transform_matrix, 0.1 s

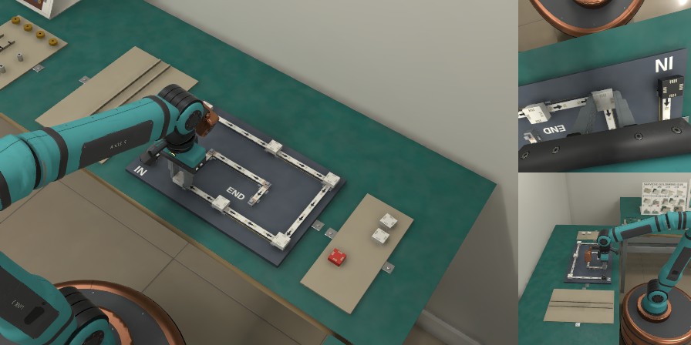R 413 -117 30, 1 0 -100, 23 97 0, 29. Camera -392 -541 1179, 60 18 -78, 36 -93 7
matrix: -0.972 0.234 0.006 0.413 0.234 0.972 -0.001 -0.117 -0.006 0.001 -1.000 0.030; gripper: 0.029

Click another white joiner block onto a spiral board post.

matrix: -0.972 0.234 0.000 0.413 0.234 0.972 0.001 -0.117 0.000 0.001 -1.000 0.031; gripper: 0.000
